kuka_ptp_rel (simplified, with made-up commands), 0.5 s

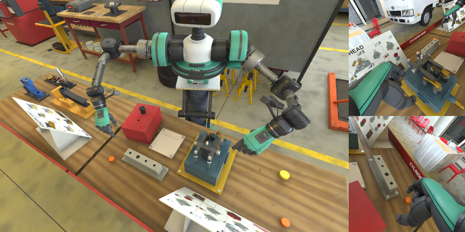R joints 32 96 -36 106 105 -45 -7, 458 -406 967, -6 12 -99, 96 27 -2, 40, tips 15 9 125, 15 84 125, 6 43 74, -10 40 66, -22 39 59. L joints 60 49 -35 85 98 -85 -12, 521 213 1038, -30 -30 -91, -70 71 0, 30, tips 15 -16 124, 15 -77 125, 6 -44 73, -10 -41 64, -21 -39 58. Torso joints 276. Base. Camera 938 73 1647, -66 -19 -73, -17 98 -10

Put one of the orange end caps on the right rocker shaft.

R: PTP_REL {A1 2.27, A2 -20.16, A3 0.59, A4 -5.79, A5 -43.12, A6 -7.71, A7 14.07}
R: GRIP(40.4)
L: PTP_REL {A1 -4.76, A2 9.43, A3 5.49, A4 -7.65, A5 9.73, A6 -4.84, A7 -7.46}
L: GRIP(28.6)
L: SET_middle({middle_x 0.0, middle_y 0.0, middle_z 1.1})
L: SET_ring({ring_x 0.0, ring_y 1.0, ring_z 0.5})
L: SET_little({little_x 0.6, little_y 0.1, little_z 1.1})
